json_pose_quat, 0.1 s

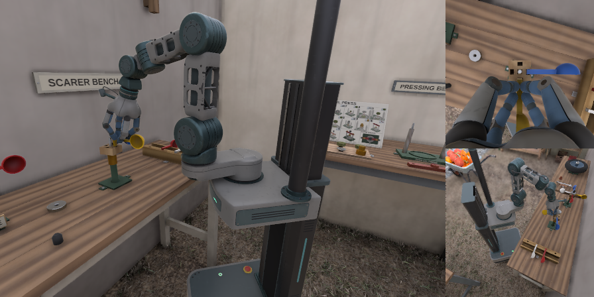R 491 -178 200, 30 -14 -94, -90 -37 -23, 12, tips 0 -14 156, 14 0 156, 0 17 157, -18 0 157. Base. Camera 311 680 444, -24 -91 -33, -97 24 4
{"arm": {"position": [0.491, -0.178, 0.200], "rotation": [0.028, -0.811, 0.561, -0.166], "gripper": 0.012, "thumb": [0.000, -0.014, 0.156], "index": [0.014, 0.000, 0.156], "middle": [0.000, 0.017, 0.157], "ring": [-0.018, 0.000, 0.157]}, "base": [0.000, 0.000, 0.000]}

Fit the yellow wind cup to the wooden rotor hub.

{"arm": {"position": [0.491, -0.178, 0.194], "rotation": [0.025, -0.812, 0.561, -0.157], "gripper": 0.000, "thumb": [0.000, -0.002, 0.149], "index": [-0.006, -0.001, 0.142], "middle": [0.001, -0.003, 0.146], "ring": [0.002, -0.001, 0.146]}}
